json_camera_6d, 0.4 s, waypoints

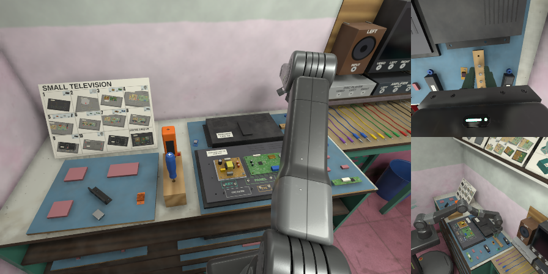R 405 -88 976, -1 75 66, -15 -65 74, 21. Base. Camera 637, 0 -75 -66
{"arm": {"position": [0.405, -0.088, 0.976], "rotation": [-0.988, 0.098, -0.120, -0.154, -0.650, 0.744], "gripper": 0.021}, "base": [0.000, 0.000, 0.000]}

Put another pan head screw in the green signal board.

{"arm": {"position": [0.405, -0.070, 0.991], "rotation": [-0.988, 0.098, -0.119, -0.154, -0.650, 0.744], "gripper": 0.021}, "base": [0.000, 0.000, 0.000]}
